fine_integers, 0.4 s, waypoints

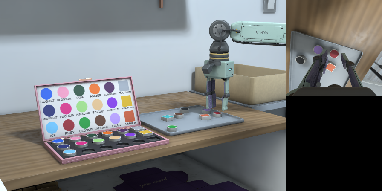R 653 -71 47, 0 0 -100, -96 -28 0, 39. Base. Camera -332 812 345, 84 -50 -20, -52 -86 -1
65275,-7058,4705,25104,-18858,-59,3946,0,0,0

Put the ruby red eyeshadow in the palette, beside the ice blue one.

65283,-6985,3001,25122,-18806,-6,3946,-14,-20,-2
